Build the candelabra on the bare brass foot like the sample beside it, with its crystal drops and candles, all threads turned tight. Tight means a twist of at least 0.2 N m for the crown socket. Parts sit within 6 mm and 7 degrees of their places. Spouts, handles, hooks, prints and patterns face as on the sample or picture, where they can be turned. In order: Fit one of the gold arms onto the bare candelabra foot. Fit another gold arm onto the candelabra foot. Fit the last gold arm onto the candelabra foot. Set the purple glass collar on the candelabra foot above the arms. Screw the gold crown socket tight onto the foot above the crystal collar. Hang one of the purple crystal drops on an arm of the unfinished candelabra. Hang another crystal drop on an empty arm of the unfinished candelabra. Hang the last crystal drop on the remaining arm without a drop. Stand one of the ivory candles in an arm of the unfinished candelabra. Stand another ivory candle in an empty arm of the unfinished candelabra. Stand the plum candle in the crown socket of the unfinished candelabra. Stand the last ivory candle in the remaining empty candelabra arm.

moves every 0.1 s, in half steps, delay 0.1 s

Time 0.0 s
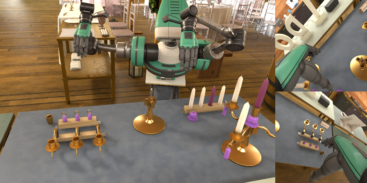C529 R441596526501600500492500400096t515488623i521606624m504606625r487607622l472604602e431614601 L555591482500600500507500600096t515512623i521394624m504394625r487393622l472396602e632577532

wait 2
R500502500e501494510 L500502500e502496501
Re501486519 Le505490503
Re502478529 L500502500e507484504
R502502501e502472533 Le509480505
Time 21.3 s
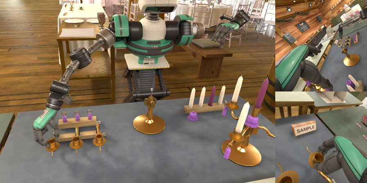C529 R419658422518597485426503433023t514523625i524561626m506559625r490542557l478541551e431609531 L610581533463586466563551559096t515512623i521394624m504394625r487393622l472396602e651590636

R500448500r500501499l500501500
R501432503i498488496
R510432519500492500500e470476517
R529438546500480500500t503517496i498491497m499493497
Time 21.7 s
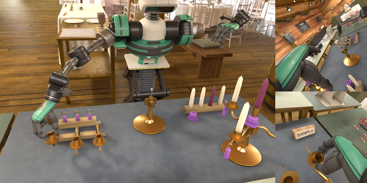C529 R420648422518597485427503432023t514523625i524561626m507559625r490543556l478542551e429607531 L610581533463586466563550559096t515512623i521394624m504394625r487393622l472396602e651590636

R548450575500466500500t503519495i498490496m499492496
R563464597500456500500t503521495i498489496m499491496
R573474607501452498500t503523494i498487496m499490496
R579480608501450498500
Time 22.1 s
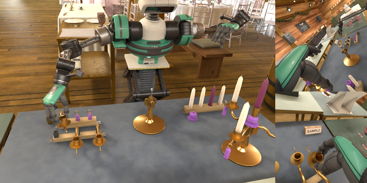C529 R430638438520597489446502416023t515523625i524561625m506559625r490543556l478542551e415602545 L610581533463586466563551559096t515512623i521394624m504394625r487393622l472396602e651590636

R587480603501448498500
R593478596502446497500
R598476587502446497500
R604474581500446496500
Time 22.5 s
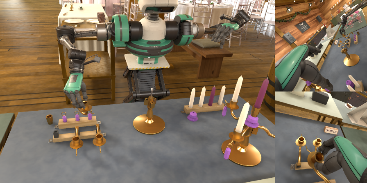C529 R449633459523597497481502402022t515523625i524562626m505558625r490543556l478542551e405587560 L610581533463586466563551559096t515512623i521394624m504394625r487393622l472396602e651590636

R607476576500446496500
R609476572502446497500
R609474572501446498500
R610474573499446497500
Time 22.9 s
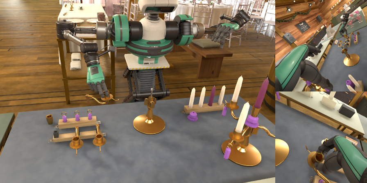C529 R471628475524597506519502402022t515523625i524562626m505558625r490543556l478542551e404581564 L610581533463586466563550559096t515512623i521394624m504394625r487393622l472396602e651590636

R611474571499448497500
R610472570499448497500
R611472567500446496500e529566440
R614474562500446496500t502523494i497486495m500493496e545574424
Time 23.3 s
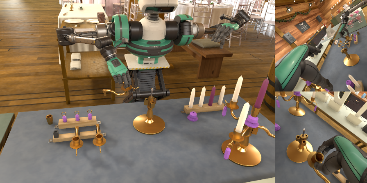C529 R495623490521597514554501416022t515523625i524562626m505558625r490543556l478542551e406588559 L610581533463586466563550559096t515512623i521394624m504394625r487393622l472396602e651590636

R619474553501448498500e566578406
R622476543501450498500
R626474534499450497500
R628476530499450497500
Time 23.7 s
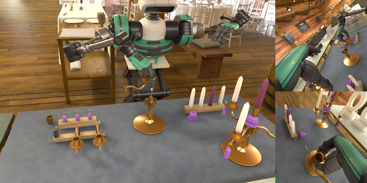C529 R520618501515596522582500442022t515523625i524562626m505558625r490543556l478542551e420604540 L610581533463586466563550559096t515512623i521394624m504394625r487393622l472396602e651590636

R621478526499454497500
R608482524501460498500
R579496519501470498500
R542518512499484497500
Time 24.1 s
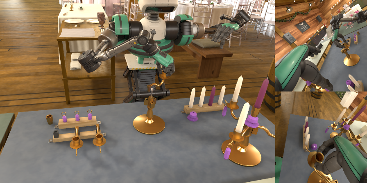C529 R544615506508596527596500471022t514523625i524562626m505558625r490543556l478542551e444610523 L610581533463586466563550559096t515512623i521394624m504394625r487393622l472396602e651590636

R511526504
R500516500
hold
hold
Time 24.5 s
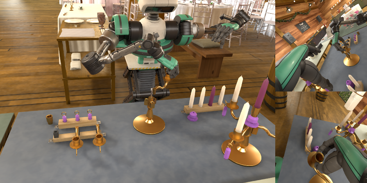C529 R547619507508596526597499476022t514523625i524562626m505558625r490543556l478542551e449612522 L610581533463586466563550559096t515512623i521394624m504394625r487393622l472396602e651590636

hold
R500502500495502502500
R501506498489502503500
R501510498485502503500
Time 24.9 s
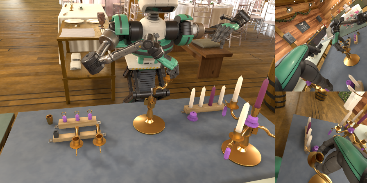C529 R548619507508597524597499475022t514523625i524562626m505558625r490543556l478542551e449612522 L610581533463586466563551559096t515512623i521394624m504394625r487393622l472396602e651590636

R504514497480504503500
R503514499483504502500
R503508499487502502500
R500506500
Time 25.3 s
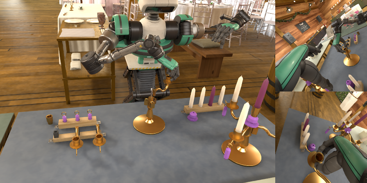C529 R548622506506599512596497473022t514523625i524562626m505558625r490543556l478542551e448612522 L610581533463586466563551559096t515512623i521394624m504394625r487393622l472396602e651590636

R500504500497500501500
R500504500
R500504500
R500508500i497485494m501493497
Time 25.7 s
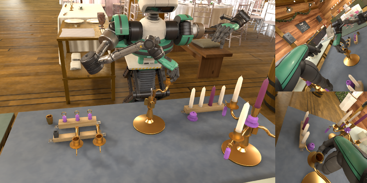C529 R548623506506599510596497473022t514523625i524562626m505558625r490543556l478542551e447612522 L610581533463586466563550559096t515512623i521394624m504394625r487393622l472396602e651590636

R499512502
R499516502
R500518500
R500520500501500498500
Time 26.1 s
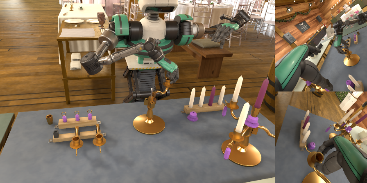C529 R548627506506599510596497473022t514523625i523562626m506558625r490543556l478542551e447613523 L610581533463586466563551559096t515512623i521394624m504394625r487393622l472396602e651590636

R500522500
R498524499502500497500
R498522499504500497500
R500512500
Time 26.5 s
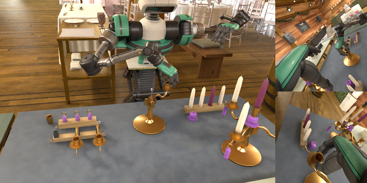C529 R548632505507599511596496473022t515523625i523562626m506558625r490543556l478542551e445615525 L610581533463586466563550559096t515512623i521394624m504394625r487393622l472396602e651590636

R499504502
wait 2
Rt501517496i498489496m500495498
Rt500506499i499496499m500498499
Rt500499500i500501500m500501500
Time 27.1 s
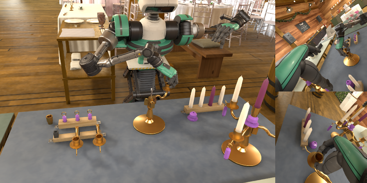C529 R548633506507599512596496473022t515523625i523562626m506558625r490543556l478542551e445616525 L610581533463586466563551559096t515512623i521394624m504394625r487393622l472396602e651590636

Rt500499500i500501500m500501500
Rt500498500i500501500m500502500
Rt500498500i500502500m500502500
Rt500495500i500506500m500507500r500499501l500499501
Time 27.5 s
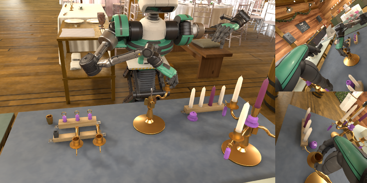C529 R548633506507599512596496473026t515521625i524565626m507560625r490543556l478542551e445616525 L610581533463586466563551559096t515512623i521394624m504394625r487393622l472396602e651590636

Rt500492500i500514499m500515500r500497503l500500503
Rt500488500i500516499m500519500r500498506l500499504
Rt500492500m500515500r500499504l501497504
Rt500497500i500505500r500500503l501498505
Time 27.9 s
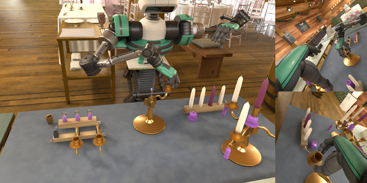C529 R548633506507599512596496473048t515513625i524577626m507575626r490540559l478541554e445616525 L610581533463586466563551559096t515512623i521394624m504394625r487393622l472396602e651590636

Rt500502500r500500502
Rr500500502
Rr500500502l500500502
R500496500r500500502
